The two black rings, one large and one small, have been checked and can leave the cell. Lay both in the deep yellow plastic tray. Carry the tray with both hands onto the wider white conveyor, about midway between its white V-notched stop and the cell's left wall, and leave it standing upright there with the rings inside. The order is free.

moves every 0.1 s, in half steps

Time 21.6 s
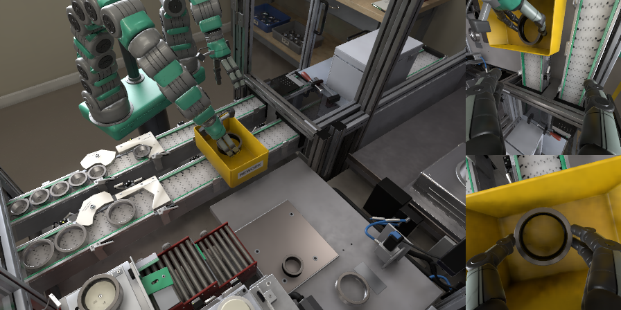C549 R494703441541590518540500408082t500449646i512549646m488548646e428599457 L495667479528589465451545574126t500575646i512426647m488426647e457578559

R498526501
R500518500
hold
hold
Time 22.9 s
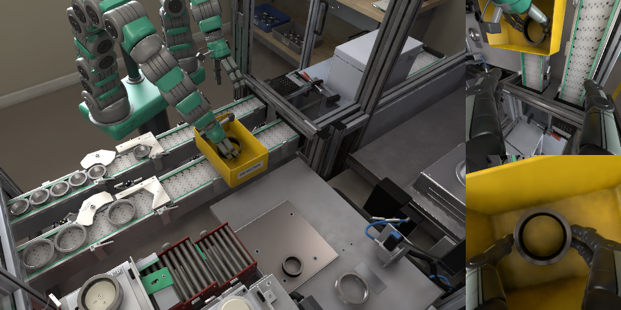C549 R494707441541590517540499408086t500446645i512550646m488549646e428601457 L495667480528589465451545574126t500575646i512426647m488426647e457578559

Rt500499500i500502500m500503500
Rt500496500i500505500m500505500
Rt500494500i500507500m500508500
Rt500496500i500505500m500507500
Rt500499500m500504500
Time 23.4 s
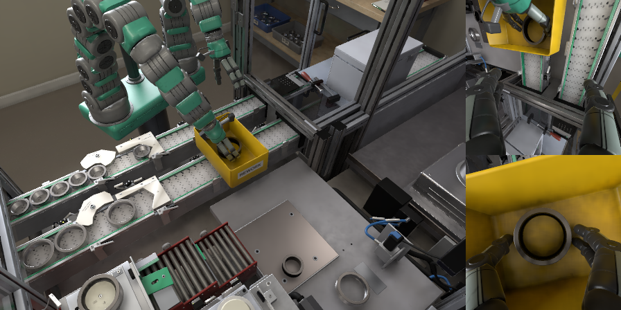C549 R494707441541590517540499408098t500441646i512556647m488556646e428601456 L495667480528589465451545574126t500575646i512426647m488426647e457578559

Rm500501500
Rm500499500
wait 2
R500480500
R500456500
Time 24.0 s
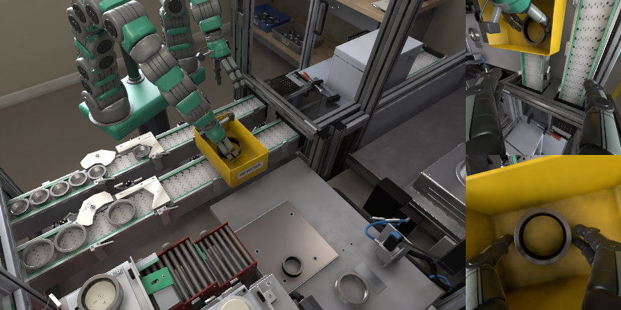C549 R494705441541590517540499408097t500442645i512556647m488557646e428600457 L495667479528589465451545574126t500575646i512426647m488426647e457578559

R502428499
R500408497503502500500t500503500i500497500m500496500
R507406482503506500500t500505500i500495500m500494500
R515416464502510499500i500495500m500494500
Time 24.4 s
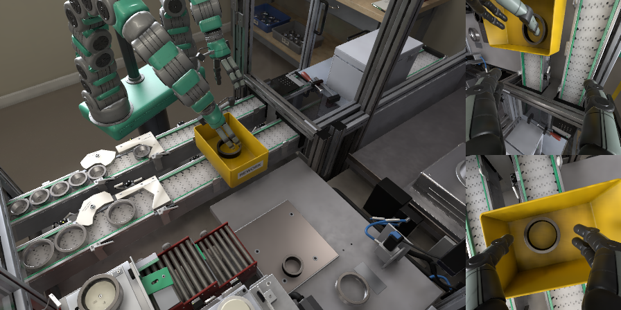C549 R495687440541590516538499407093t500444645i512554647m488554646e424591463 L495667480528589465451545574126t500575646i512426647m488426647e457578559

R528448434500516497500i500495500m500494500
R538480410499524496500t500502500i500495500
R542498399501528494500t500502500
R542500396500530493500t500503500i500498500
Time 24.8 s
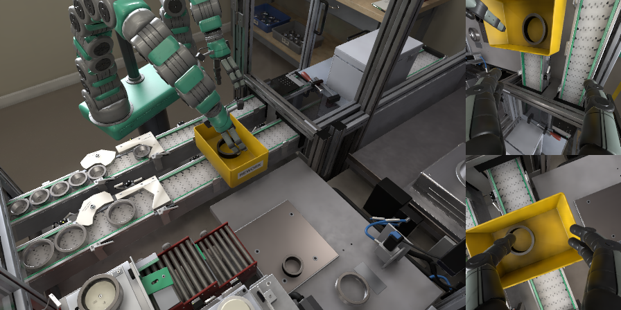C549 R502679422545589510523499403084t500447645i512549646m488548646e428592455 L495667480528589465451545574126t500575646i512426647m488426647e457578559

R542506396498530494500t500499500
R542504396498530494500t500504500i500496500m500496500
R541512397498532494500t500502500i500499500m500500501
R544514398497532492500t500503500
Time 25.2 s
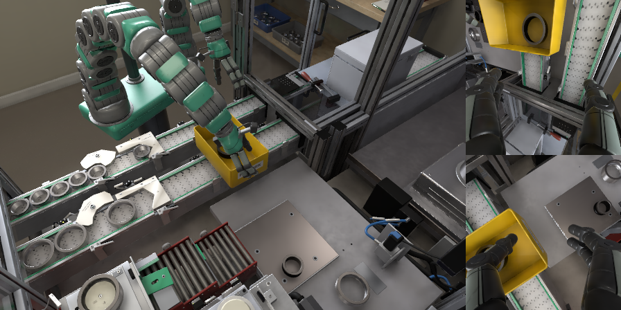C549 R512680400549587499501498400079t500450645i512546646m488546646e435600443 L495667480528589465451545574126t500575646i512426647m488426647e457578559

R544522398497532492500i500502500m500502500
R542526399497534492500
R543536401497534492500i500501500
R540542403498534491500
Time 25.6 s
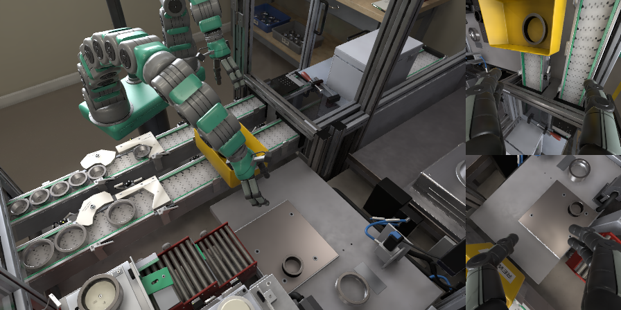C549 R521685378550586487477498403080t500451645i512548646m488548647e442612431 L495667480528589465451545574126t500575646i512426647m488426647e457578559

R541552407497534490500
R539560411496534491500
R536574421497534492500
R530582430497532492500
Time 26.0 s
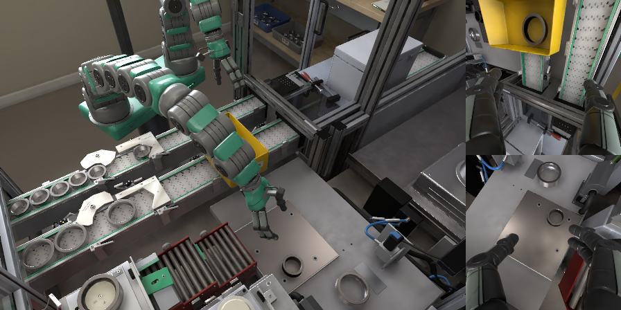C549 R529697358549583474454499411080t500451645i512548646m488548646e449629420 L495667480528589465451545574126t500575646i512426647m488426647e457578559

R524584445497528492500
R519578458496522495500
R514556475496516495500
R505544486498510497500
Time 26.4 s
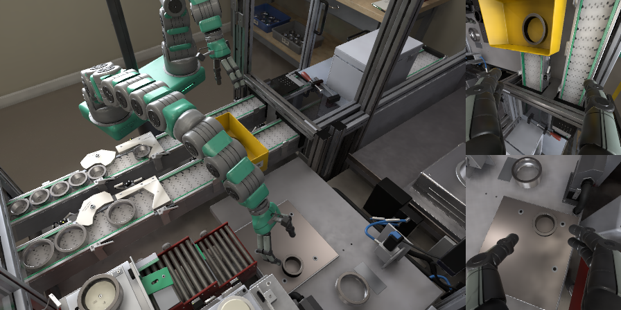C549 R533712349547581465440500420080t500451645i512548646m488548646e455643415 L495667479528589465451545574126t500575646i512426647m488426647e457578559

R501524494
R503510498
R502504499500502500500
R500502500500502500500
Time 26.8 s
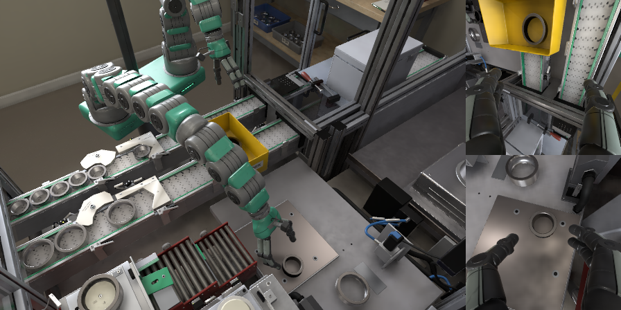C549 R533715348546581464438500421080t500451645i512548646m488548646e456646415 L495667480528589465451545574126t500575646i512426647m488426647e457578559

hold
hold
R510514493m500499500
R519530486t500508500i500494500m500494500
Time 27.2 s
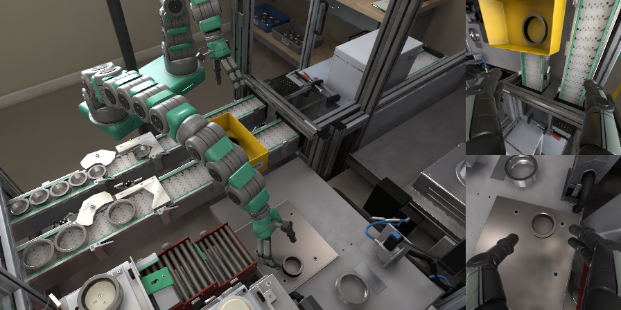C549 R534716347546581464438500422080t500451645i512548646m488548646e456647415 L495667480528589465451545574126t500575646i512426647m488426647e457578559

R523542481t500502500i500498500m500498500
R523544481t500505500i500496500m500496500
R518538484t500515498i500488499m500488499e510560483
R513524488t500499500i500498500m500498500e504546489
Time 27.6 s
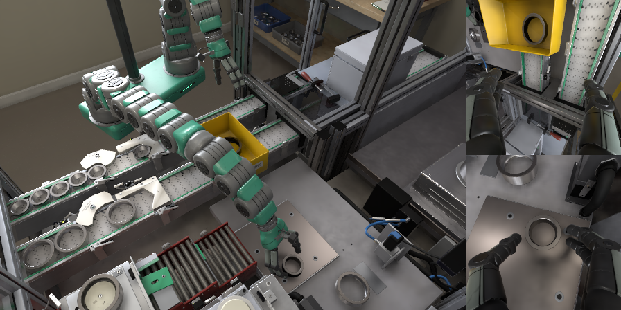C549 R539725343546581464438500422068t500458645i512543646m488543646e460661411 L495667479528589465451545574126t500575646i512426647m488426647e457578559

R505512494t500497500i500501500m500501500
R502504499t500492501i500506501m500506501
Rt500504500i500496500m500497500
Rt500512500i500489500m500491500
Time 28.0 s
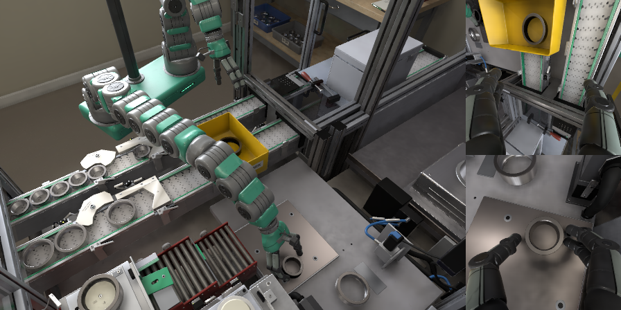C549 R540726343546581463438500422069t500456646i512543647m488541646e460664410 L495667480528589465451545574126t500575646i512426647m488426647e457578559

Ri500488500m500488500
Ri500493500m500492500
Rt500509498i500493499
Rt500521495i500484497m500488498
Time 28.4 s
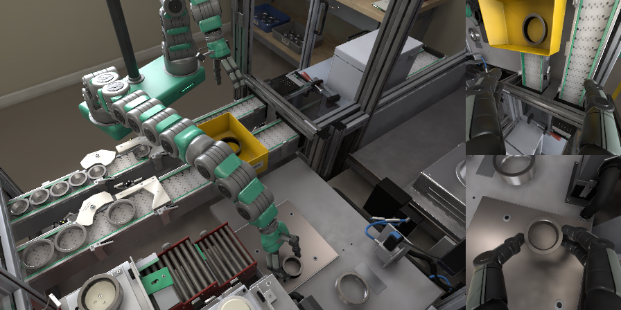C549 R539726342546581463438500422056t500463646i512537647m488535646e460663410 L495667479528589465451545574126t500575646i512426647m488426647e457578559

Rt500529490i500477494m500481495
Rt500528491m500480496
Rt500530490i500473493m500477495
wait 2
R501480502
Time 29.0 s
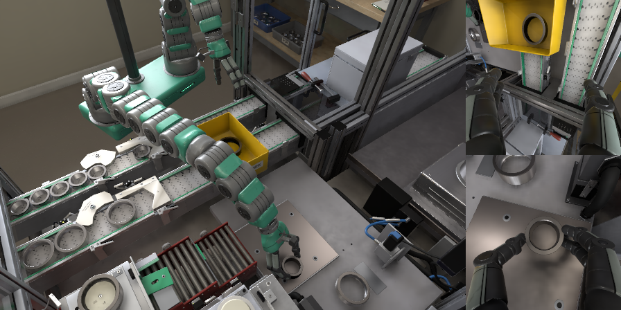C549 R539726342546581463438499422053t500466645i512537647m488535646e460664410 L495667480528589465451545574126t500575646i512426647m488426647e457578559

R501456504
R493430518500498500500
R486418535500494500500
R481414549500492500500e468402531
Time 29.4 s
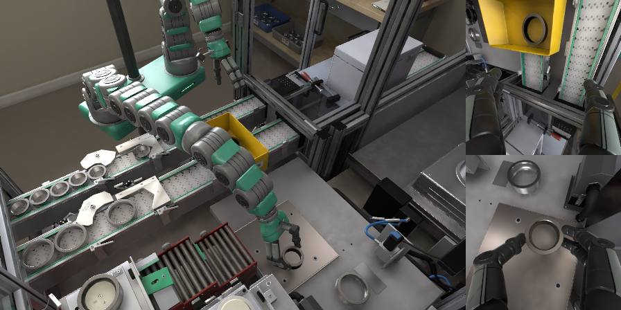C549 R538713347547581464439500420053t500466645i512536647m488535646e458651413 L495667479528589465451545574126t500575646i512426647m488426647e457578559

R479426556500492500500
R475436561503492500500
R473436567503490500500
R471438571501490502500
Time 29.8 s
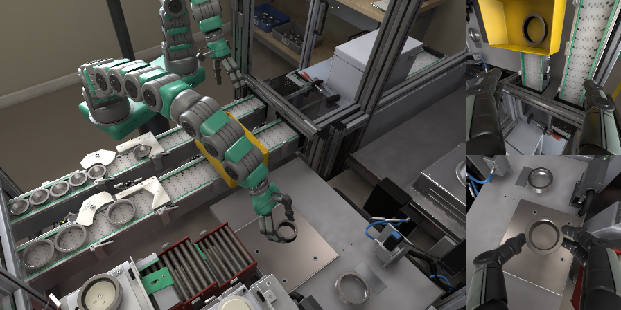C549 R533699360549580467445500417053t500466645i512536647m488535646e452630424 L495667480528589465451545574126t500575646i512426647m488426647e457578559

R470442580501488502500
R467448587501488502500
R464454592501488502500
R464460596502488503500
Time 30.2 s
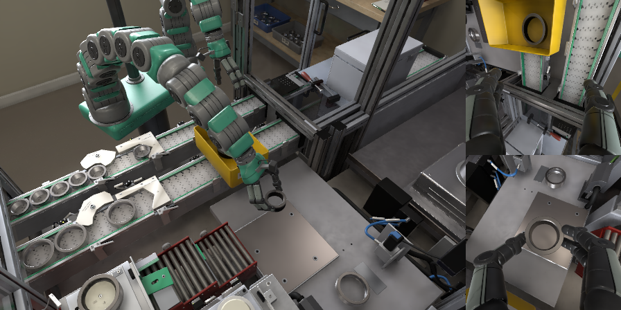C549 R525687378553580471452500413053t500466645i512536647m488535646e446612441 L495667479528589465451545574126t500575646i512426647m488426647e457578559

R464466602502488503500
R462472603502488503500
R462480603502486503500
R461486601501486502500
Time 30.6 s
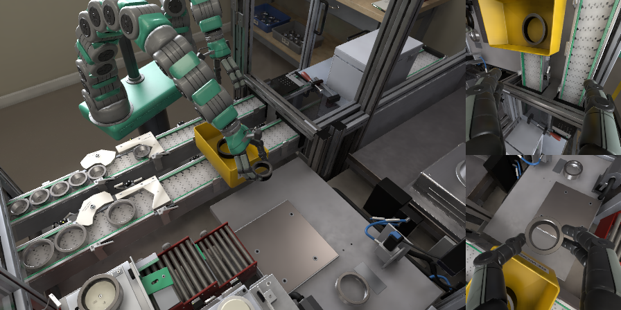C549 R517681400555580476460500408053t500466645i512536647m488535646e438599457 L495667480528589465451545574126t500575646i512426647m488426647e457578559

R462494600501488502500
R465494593502488503500
R472500576502490503500
R477502557501492502500
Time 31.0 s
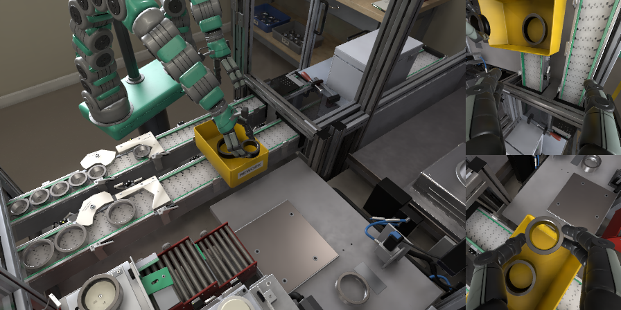C549 R509681420556580480467500406053t500466645i512536647m488535646e429592469 L495667480528589465451545574126t500575646i512426647m488426647e457578559

R488502534
R495500516
hold
R500500503
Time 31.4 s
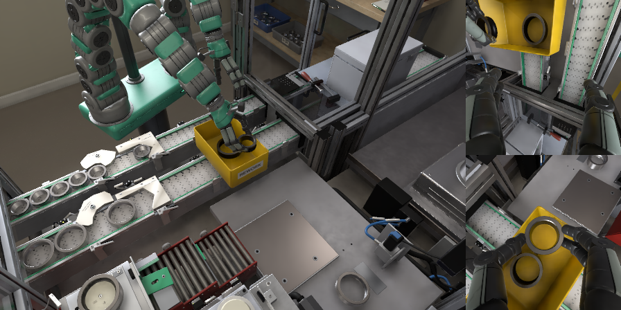C549 R508681424556580481469500405053t500466645i512536647m488535646e427591472 L495667480528589465451545574126t500575646i512426647m488426647e457578559

hold
hold
R498516501
R498536501
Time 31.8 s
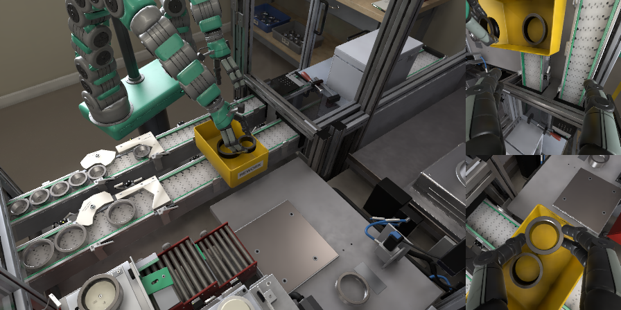C549 R507684425556581482469500405053t500466645i512536647m488535646e427592471 L495667479528589465451545574126t500575646i512426647m488426647e457578559

R498554501
R499562498500500500500
R500568500
R500566500
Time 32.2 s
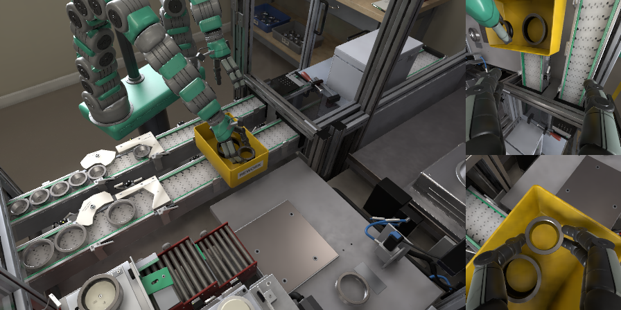C549 R507697424556581482469500405053t500466645i512536647m488535646e429598465 L495667479528589465451545574126t500575646i512426647m488426647e457578559

R498556501
R500540500
R500528500
R500518500
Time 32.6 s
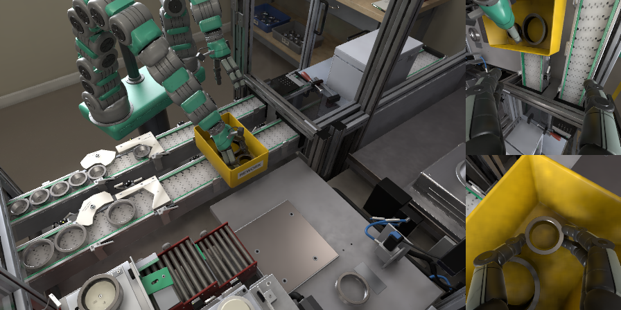C549 R507706425556581482469500405053t500466645i512536647m488535646e431604460 L495667480528589465451545574126t500575646i512426647m488426647e457578559

R500508500
hold
hold
R500500500
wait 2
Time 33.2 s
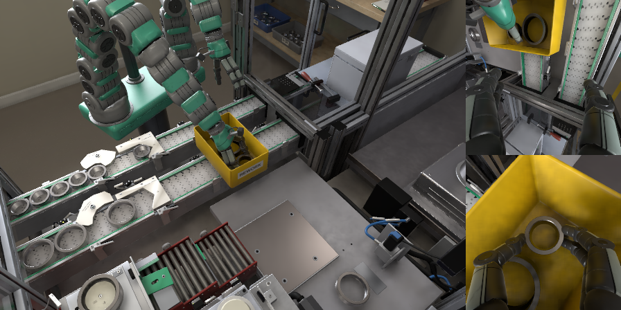C549 R507706425556581482469500405053t500466645i512536647m488535646e431604460 L495667480528589465451545574126t500575646i512426647m488426647e457578559

hold
R500500500500500500500
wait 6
Rt500529491i500472492
Rt500523494i500478495m500482496
Rt500509499i500491499m500493499
Rt500499500i500501500m500501500
Rt500499500
Rt500499499i500502500m500502500
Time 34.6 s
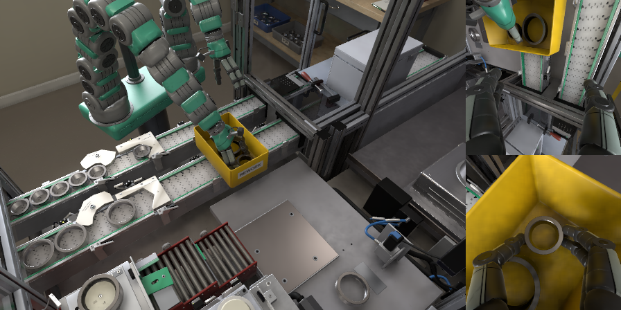C549 R507706425556581482469500405057t500463645i512538647m488536646e431604460 L495667480528589465451545574126t500575646i512426647m488426647e457578559

Rt500499499i500502500m500503500
Rt500495500i500505500m500506500
Rt500494500m500506500
Rt500496501i500502500m500506501
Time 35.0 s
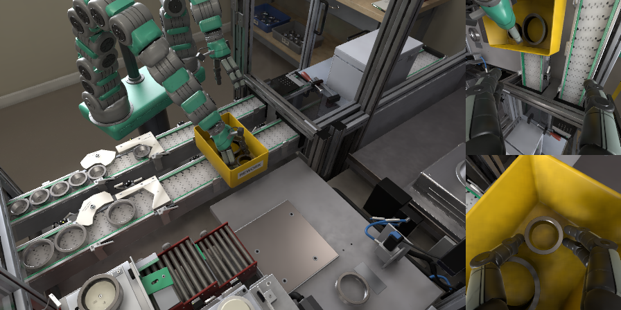C549 R507706425556581482469500405064t500459645i512541647m488540646e431604460 L495667480528589465451545574126t500575646i512426647m488426647e457578559

Rm500505501
R500498500
R500486500
R502468499m500500499
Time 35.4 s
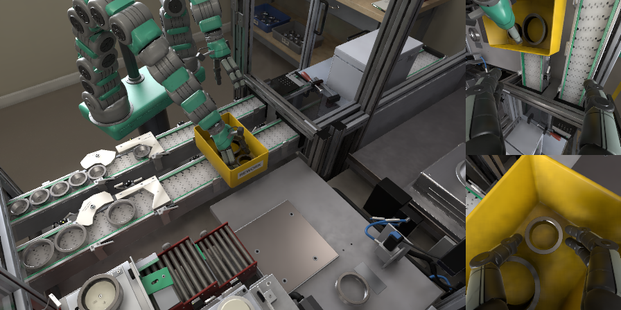C549 R507705425556581482469500405069t500457646i512542647m488544647e430603460 L495667479528589465451545574126t500575646i512426647m488426647e457578559

R502442499m500498500
R500422500t500497500i500503500m500501500
R496410501t500491500i500509500m500507500
R491408504t500489500i500510500m500509500
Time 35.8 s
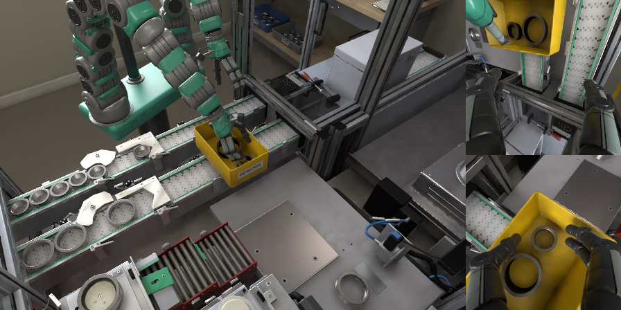C549 R507689425556581481469500405073t500455646i512544647m488545647e428595469 L495667480528589465451545574126t500575646i512426647m488426647e457578559

R479408506i500508500
R467412509
R462426513
R466442511
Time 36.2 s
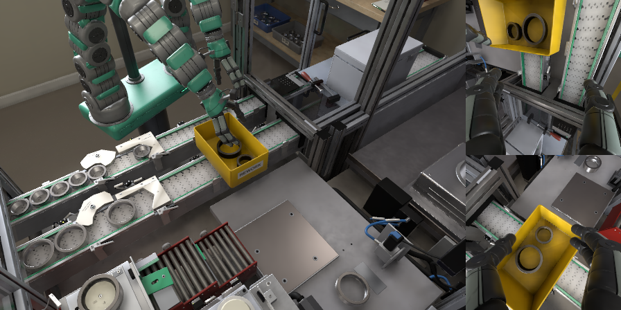C549 R501670427556580481469499405088t500446646i512552647m488552647e420585478 L495667479528589465451545574126t500575646i512426647m488426647e457578559

R474460509
R485478504
R493490500
R496496501
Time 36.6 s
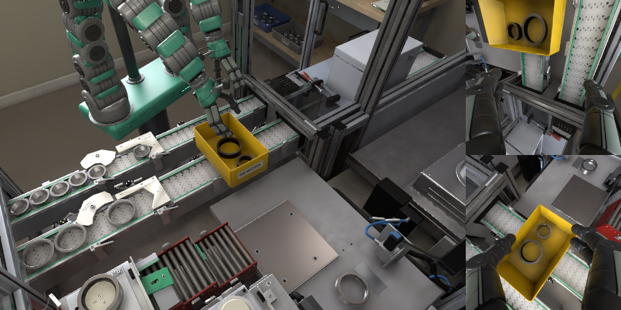C549 R497664428556581481469500405089t500446646i512552647m488552647e416582481 L495667480528589465451545574126t500575646i512426647m488426647e457578559

hold
hold
hold
hold
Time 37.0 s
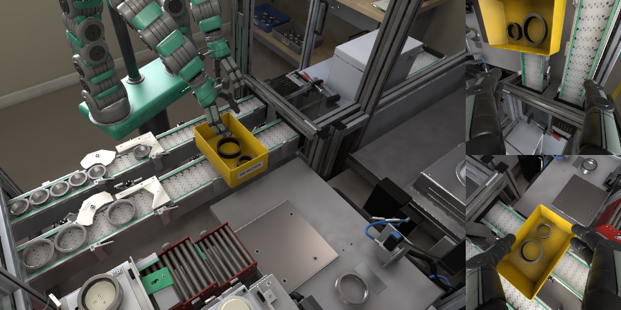C549 R497664428556581482469500405089t500446646i512552647m488552647e416582481 L495667480528589465451545574126t500575646i512426647m488426647e457578559

hold
hold
hold
hold
